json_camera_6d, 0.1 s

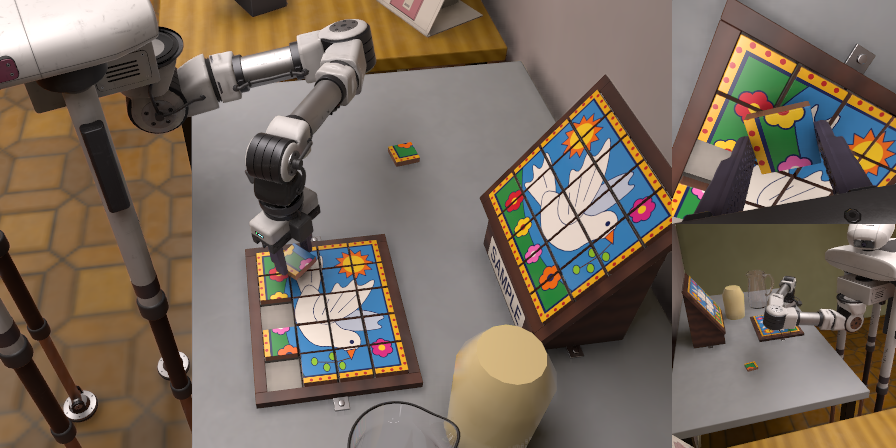R -71 54 1174, 9 67 74, 65 -60 47, 50. Base. Camera 960, -1 -68 -73
{"arm": {"position": [-0.071, 0.054, 1.174], "rotation": [-0.755, -0.437, 0.489, 0.649, -0.602, 0.465], "gripper": 0.050}, "base": [0.000, 0.000, 0.000]}

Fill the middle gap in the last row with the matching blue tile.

{"arm": {"position": [-0.084, 0.087, 1.147], "rotation": [-0.478, -0.614, 0.628, 0.873, -0.413, 0.261], "gripper": 0.046}, "base": [0.000, 0.000, 0.000]}
